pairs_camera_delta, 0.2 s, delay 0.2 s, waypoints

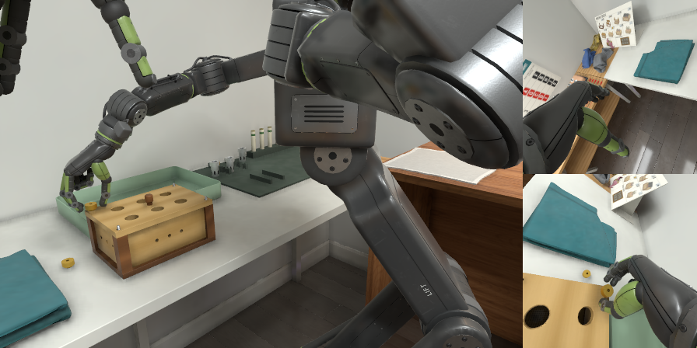R -372 63 834, 4 95 32, -93 15 -35, 31, tips 15 24 124, 24 70 125, 6 70 125, -10 40 63, -22 39 55. L -159 -82 322, 4 95 31, 99 -8 10, 96, tips 15 12 123, 21 -106 124, 4 -106 125, -13 -107 122, -28 -104 102. Base. Camera 1192, -3 -95 -31

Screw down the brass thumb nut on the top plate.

R: position x=+0 y=+0 z=+0 rotation rx=-1.2 ry=-17.5 rz=-6.0 grip=+1 thumb thumb_x=+0 thumb_y=+0 thumb_z=+0 index index_x=+0 index_y=+0 index_z=+0 middle middle_x=+0 middle_y=+1 middle_z=+0 ring ring_x=+0 ring_y=+0 ring_z=+1 little little_x=+1 little_y=-1 little_z=+3 | L: position x=+0 y=+1 z=-1 rotation rx=-0.1 ry=+0.0 rz=+0.1 | base forward=+0 left=+0 turn_left=+0.0
